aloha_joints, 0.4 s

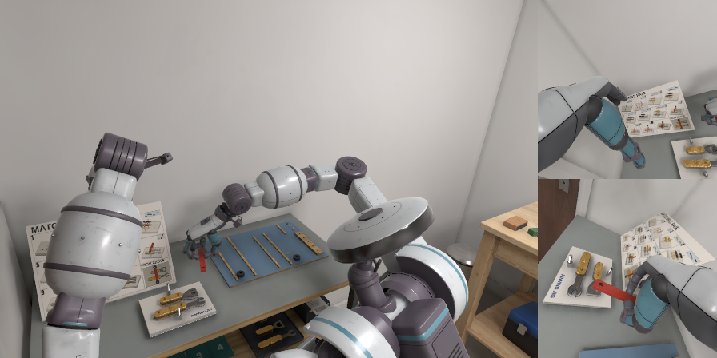R joints 146 30 -101 105 91 -48 26, 733 106 116, 2 5 -100, 60 80 5, 3, tips 24 41 133, 29 74 136, 9 55 80. L joints 145 68 -55 106 82 -96 38, 659 397 449, 24 -8 -97, -97 -4 -24, 119, tips 22 14 152, 30 -130 154, 6 -130 154. Torso joints 272. Base. Camera -164 690 884, 64 -65 -40, -70 -71 3
[2.530, 1.187, -0.957, 1.847, 1.431, -1.676, 0.666, 1.00, 0.022, 0.014, 0.152, 0.030, -0.130, 0.154, 0.006, -0.130, 0.154, 2.557, 0.520, -1.761, 1.824, 1.585, -0.835, 0.452, 0.02, 0.024, 0.041, 0.133, 0.029, 0.074, 0.136, 0.009, 0.055, 0.080, 0.272, 0.000, 0.000, 0.000]

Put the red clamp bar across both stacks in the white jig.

[2.530, 1.187, -0.956, 1.846, 1.431, -1.677, 0.666, 1.00, 0.022, 0.014, 0.152, 0.030, -0.130, 0.154, 0.006, -0.130, 0.154, 2.500, 0.355, -1.695, 1.732, 1.676, -0.812, 0.260, 0.00, 0.028, 0.053, 0.128, 0.030, 0.061, 0.129, 0.009, 0.055, 0.079, 0.271, 0.000, 0.000, 0.000]
